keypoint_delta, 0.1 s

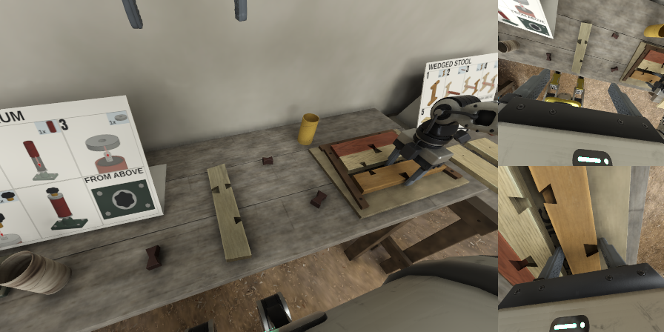R 454 434 366, -1 100 -1, 29 -1 -96, 66. L -68 40 278, 0 100 0, 95 0 31, 110. Base. Head -18 48. Camera 1243, 0 74 67, 100 0 0

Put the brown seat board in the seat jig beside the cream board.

R505497484489486530489510532 L500500500 B500500500 E501500
